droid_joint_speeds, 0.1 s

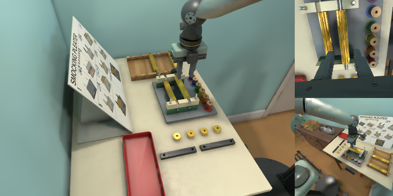R joints 18 29 -18 95 10 58 52, 501 -274 138, 0 0 -100, -100 1 0, 35. Torso joints 458. Camera 761 275 612, -15 -69 -71, -98 22 -1

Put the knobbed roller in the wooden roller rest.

[0.02, 0.11, 0.03, 0.10, 0.05, -0.21, -0.04, 0.68, 0.000]
